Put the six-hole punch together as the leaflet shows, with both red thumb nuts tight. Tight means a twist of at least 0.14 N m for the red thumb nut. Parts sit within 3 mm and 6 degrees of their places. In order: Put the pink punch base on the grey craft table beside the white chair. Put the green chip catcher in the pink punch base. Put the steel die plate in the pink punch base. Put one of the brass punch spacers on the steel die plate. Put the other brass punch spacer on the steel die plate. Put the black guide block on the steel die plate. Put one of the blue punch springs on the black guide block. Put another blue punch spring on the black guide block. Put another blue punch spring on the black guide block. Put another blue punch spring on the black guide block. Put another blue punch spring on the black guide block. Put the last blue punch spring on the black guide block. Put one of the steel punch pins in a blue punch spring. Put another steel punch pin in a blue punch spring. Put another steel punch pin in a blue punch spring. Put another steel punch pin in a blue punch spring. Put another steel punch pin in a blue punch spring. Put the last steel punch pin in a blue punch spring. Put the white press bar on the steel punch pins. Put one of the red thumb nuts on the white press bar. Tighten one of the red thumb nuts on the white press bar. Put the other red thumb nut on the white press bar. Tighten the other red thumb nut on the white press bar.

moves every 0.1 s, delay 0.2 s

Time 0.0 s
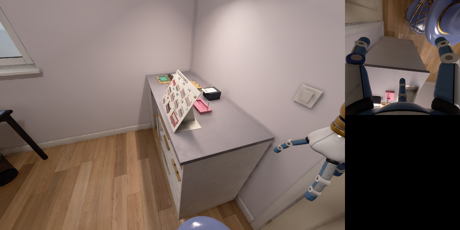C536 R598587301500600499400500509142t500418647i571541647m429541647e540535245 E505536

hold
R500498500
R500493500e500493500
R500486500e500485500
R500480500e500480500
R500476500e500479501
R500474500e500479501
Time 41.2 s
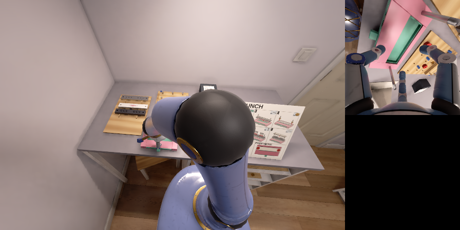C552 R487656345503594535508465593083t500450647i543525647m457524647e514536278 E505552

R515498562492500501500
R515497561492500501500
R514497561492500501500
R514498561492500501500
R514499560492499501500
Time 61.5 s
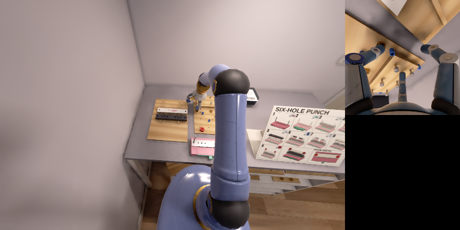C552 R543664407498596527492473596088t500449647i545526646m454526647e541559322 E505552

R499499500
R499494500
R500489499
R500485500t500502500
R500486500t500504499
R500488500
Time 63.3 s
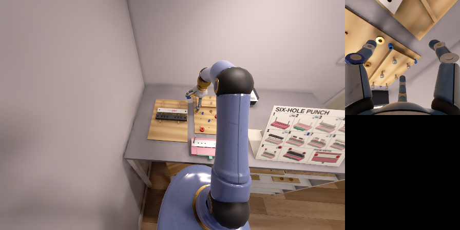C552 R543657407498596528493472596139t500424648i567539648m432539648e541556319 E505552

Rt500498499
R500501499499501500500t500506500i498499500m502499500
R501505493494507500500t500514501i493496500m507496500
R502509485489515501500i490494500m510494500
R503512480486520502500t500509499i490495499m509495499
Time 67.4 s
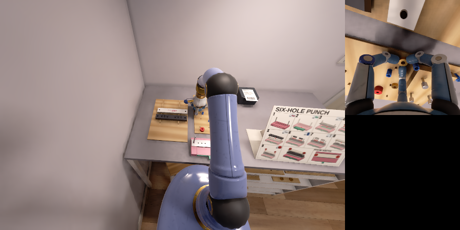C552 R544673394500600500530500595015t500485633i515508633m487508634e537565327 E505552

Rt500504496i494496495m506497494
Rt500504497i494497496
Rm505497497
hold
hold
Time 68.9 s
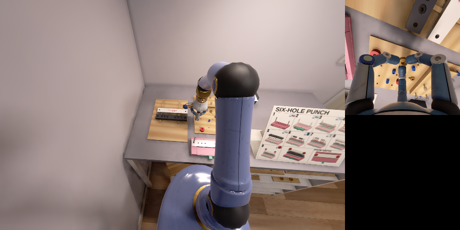C552 R539657368500600501521499598014t500485632i514508632m487507632e536544304 E505552

R489476446498495500500
R490477449498494500500
R490479453498495500500
R492483461499496500500
R494489470499497500500t500502499i495496497m506498497
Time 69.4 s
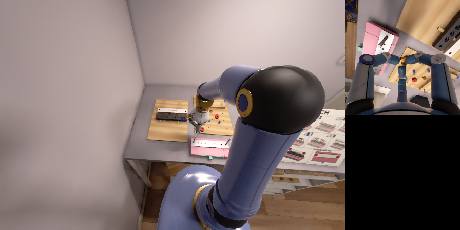C552 R533645341500600501512499599014t500485632i514508632m487507632e538532277 E505552

R496498481
R498505492498499500500
R499505498499499500500
hold
hold
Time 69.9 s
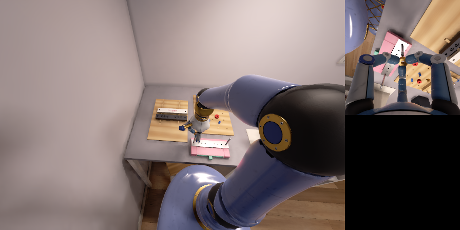C552 R531644332500600500508500600014t500485632i515507632m488507632e539530269 E505552

hold
hold
R500502500
R500505500
R500506500
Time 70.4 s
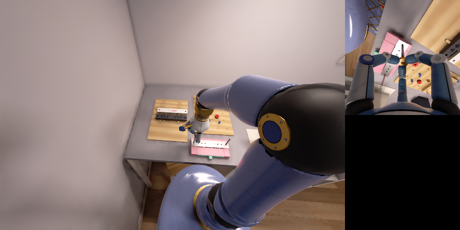C552 R531644332500600500508500600014t500485632i515507632m488507632e539530270 E505552

R500505500i494497496
R501505500
R501505500
R501505500
R501504500
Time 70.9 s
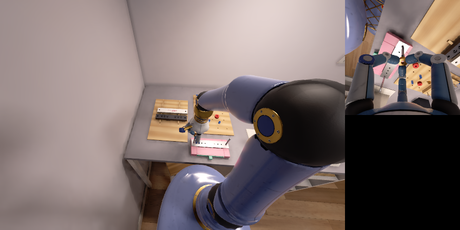C552 R532648332500600500508500600014t500485632i515507632m488507632e538530272 E505552

R500504500
R500504500
hold
R500501500
hold
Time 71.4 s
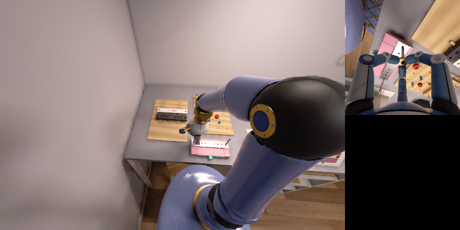C552 R532650332500600500508500600014t500485632i515507632m488507632e538531273 E505552

hold
R500505500
R500511499
R500517499
R500522500
R501525500m505498497
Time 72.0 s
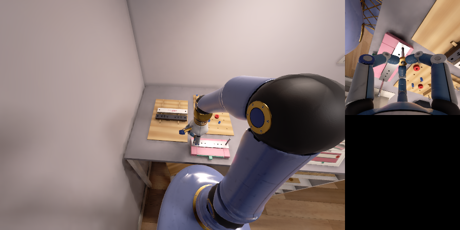C552 R532653332500600500508500600014t500485632i515507631m488507632e537532277 E505552

R501525500
R500521499
R500515499
R501507499
hold
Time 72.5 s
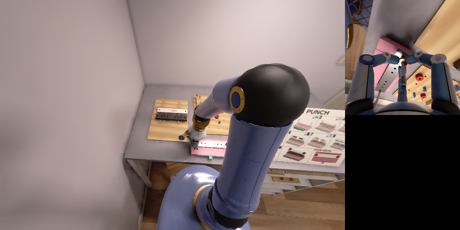C552 R532665332500600500508500600014t500485632i515507631m488506632e535535288 E505552

hold
Ri495498498m503499498
Rt500501499i498499499m501499499
Rt500499500i501500500m499500500
R500500500t500498500i501500500m499501500
R500500500t500498500i501501500m498501500
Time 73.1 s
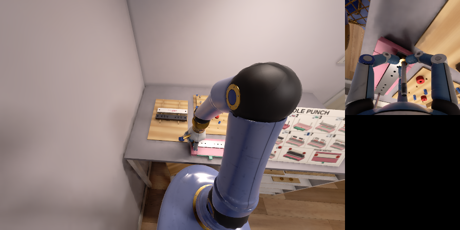C552 R532666332500600500508500600015t500484632i515508632m487507632e535535288 E505552

Rt500497500i502501500m498501500
Rt500497500i503502500m498501500
Ri501501500m496502500
Rt500498500m497502500
hold
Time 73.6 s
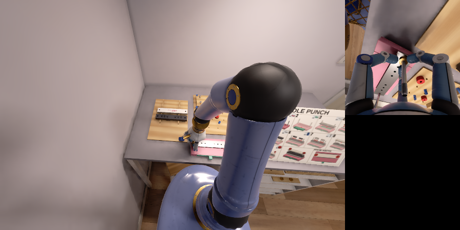C552 R532666332500600500508500600022t500480632i518510632m485508632e535535288 E505552

R500498500
R500489500
R501480501
R502475502
R503475504
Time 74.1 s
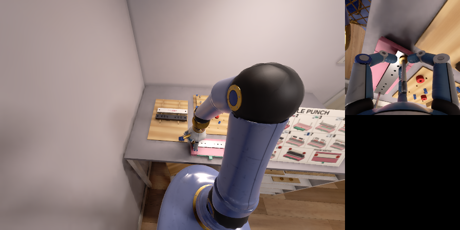C552 R532663332500600500508500600025t500479632i518510632m482510632e536534284 E505552

R505478507
R507482510499500499500
R512485515498502498500
R517487522497505497500t500500501i500501501
R525494531496507496500
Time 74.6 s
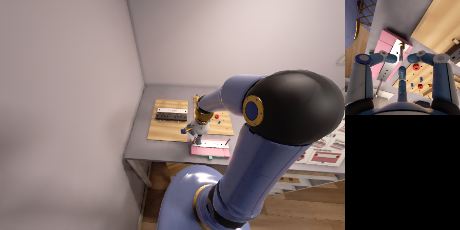C552 R535651335501600500508500600025t500479632i518510632m482510632e538532278 E505552

R531501540495508495500
R535507545495509495500e496520547
R537509546496509494500e498524549
R537510546496508494500e502528548
R537510546496508495500e505531547
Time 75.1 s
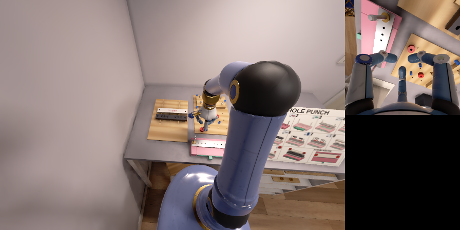C552 R550650354507599490523508597026t500479633i518511633m482510632e537540299 E505552

R535510544496508495500
R532509540497507495500
R527507533498506495500
R522506527499505496500
R515504519499504497500
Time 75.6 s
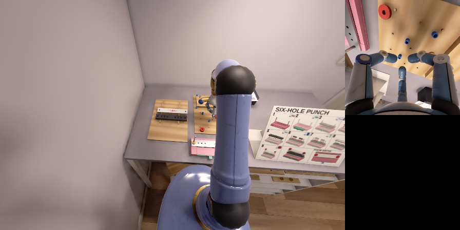C552 R569655376514597480538514592026t500479633i518511633m482510632e541558321 E505552

R509503512500503498500
R504501505500502499500
hold
hold
hold
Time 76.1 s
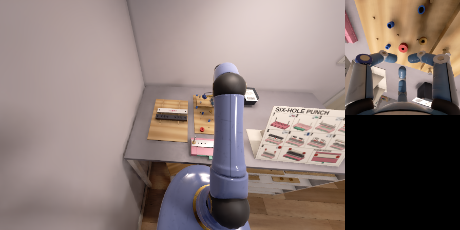C552 R575657384516596477544514589026t500479633i518511633m482510632e543565327 E505552

Rt500495500i505502500m495503500
Rt500489500i509505500m490506500
Rt500487504i513508506m486508507
Rt500485511i514508512m486508512
Rt500483512i516509512m485509512
Rt500486508i512507507m489507507
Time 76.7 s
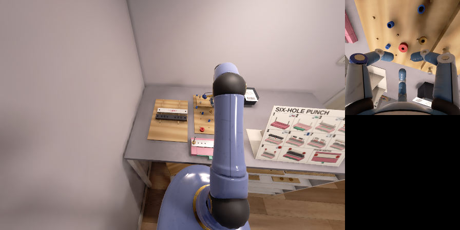C552 R575657384516596477544514589050t500467636i529517637m471517637e543565327 E505552

hold
Rm497502501
hold
hold
hold
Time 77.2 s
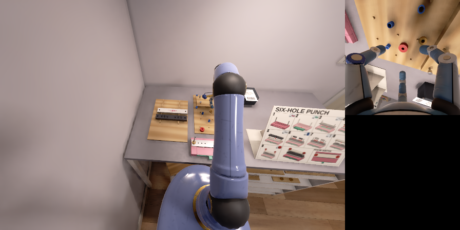C552 R575657384516596477544514589083t500450647i543525646m457525647e543565327 E505552

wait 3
R500507501
R500514501
R501514500
R501511499501500500500
R500508500
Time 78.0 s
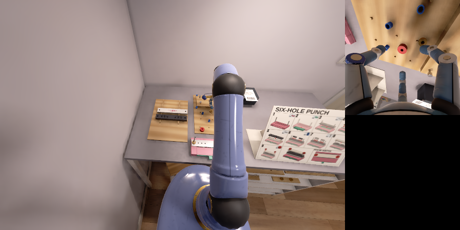C552 R575661384516596477544514589083t500450646i543525646m457525647e543567328 E505552

R499507500
R497506499
R494503498
R491503497
R490502497i503499501
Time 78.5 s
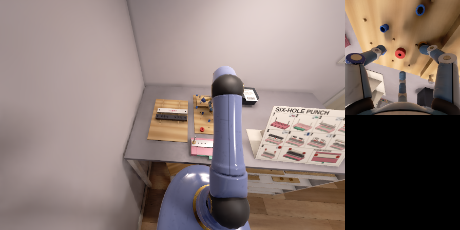C552 R575664384516596478544513589083t500450646i541526646m457525647e543567328 E505552

R489502497i505499501
R489502497i506499501
R489502497i507499501
R489502497i508499501
Ri509499501
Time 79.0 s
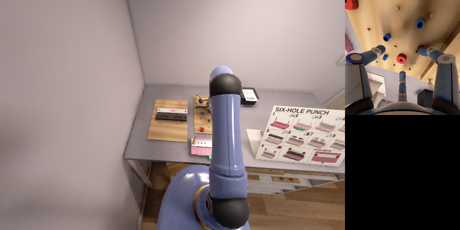C552 R570664383516596479544513589081t500450646i539526646m457525647e540566327 E505552

Ri510499501
Ri510499501
Ri511500501
R498501499t500503500i502497501m502498500
R499496500t500508497i500501500m507496497
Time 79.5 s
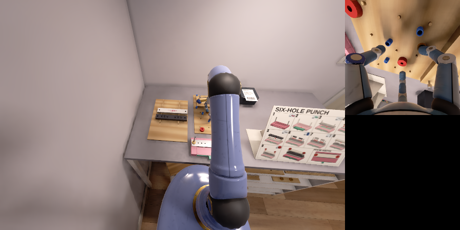C552 R568664382516596479544513589082t500450646i542524646m457525647e539565327 E505552

R499490501499499500500t500512492m510494492
R497488504502495502500t500512490m510494490
R495491508506491506500t500512490m511494489
R493499514509487509500t500510494m510494493
R491506518512485511500t500506497m510495497
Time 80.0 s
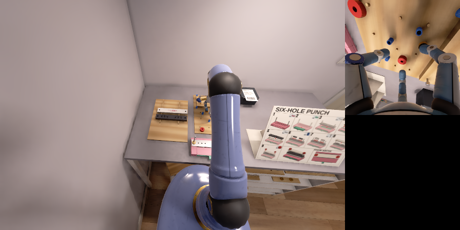C552 R566661383514597481539512591065t500465637i544524647m469518638e540562325 E505552

R491508516511486510500m506497499
R494505511508490507500m505497499
R497502506505495504500t500501500m503498500
Rt500502500
R500500500t500503500m501499500
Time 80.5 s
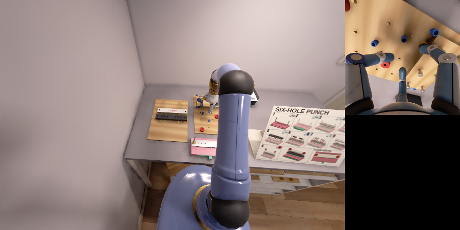C552 R562664391501600499516500599051t500473633i544525647m480512633e546560323 E505552

Rt500503500
Rt500503500
hold
hold
hold
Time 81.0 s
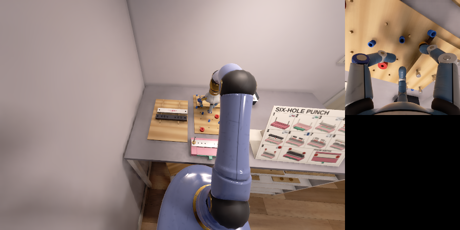C552 R562664391501600500516500599046t500477633i544525647m481511633e546560323 E505552

Rt500506499i497499500m502499499
Rt500508498i493496500m504498498
Rt500505497i489494499m507496496
Ri490495499
Rt500500499i493496499
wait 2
